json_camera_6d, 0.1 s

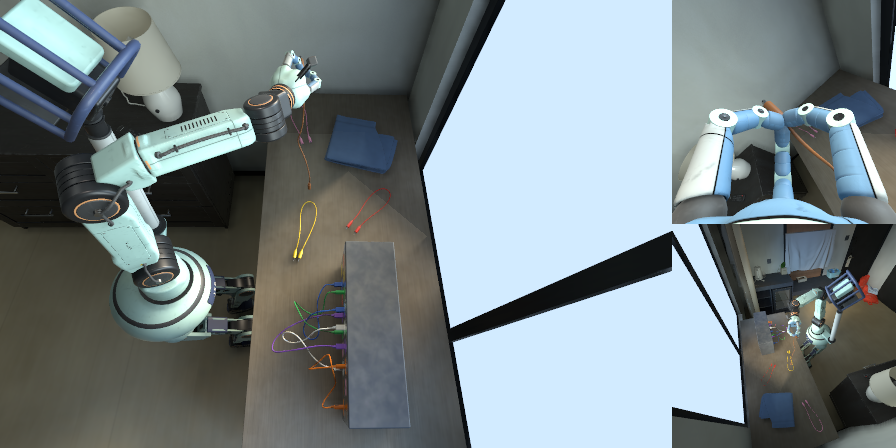R -84 -385 822, 23 -69 68, 29 72 63, 2, tips 0 -8 131, 8 2 134, -10 3 134. Base. Camera 1208, 5 -45 -89
{"arm": {"position": [-0.084, -0.385, 0.822], "rotation": [0.930, -0.056, -0.363, 0.290, 0.718, 0.633], "gripper": 0.002, "thumb": [0.000, -0.008, 0.131], "index": [0.008, 0.002, 0.134], "middle": [-0.010, 0.003, 0.134]}, "base": [0.000, 0.000, 0.000]}

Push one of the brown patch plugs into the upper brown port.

{"arm": {"position": [-0.083, -0.385, 0.822], "rotation": [0.930, -0.056, -0.363, 0.290, 0.718, 0.633], "gripper": 0.000, "thumb": [0.000, -0.002, 0.126], "index": [-0.009, -0.005, 0.121], "middle": [0.005, -0.003, 0.122]}, "base": [0.000, 0.000, 0.000]}
